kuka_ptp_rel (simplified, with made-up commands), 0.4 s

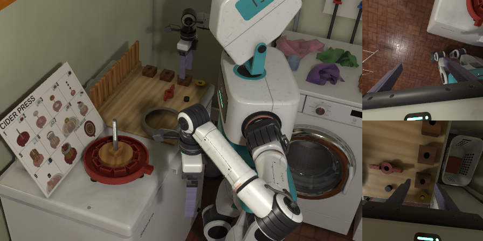R joints 110 120 -105 113 -98 97 17, 218 -568 74, 0 0 -100, -39 -92 0, 74. L joints 153 82 -117 130 -60 111 -128, 270 340 259, 0 0 -100, 0 -100 0, 128. Torso joints 378. Base. Camera 377 1271 1243, -6 -78 -62, -100 5 5

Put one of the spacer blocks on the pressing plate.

R: PTP_REL {A1 -0.22, A2 0.16, A3 -1.08, A4 -0.10, A5 -0.46, A6 -1.22, A7 -0.11}
L: PTP_REL {A1 -0.04, A2 0.03, A3 -0.04, A4 0.07, A5 -0.06, A6 -0.06, A7 0.01}
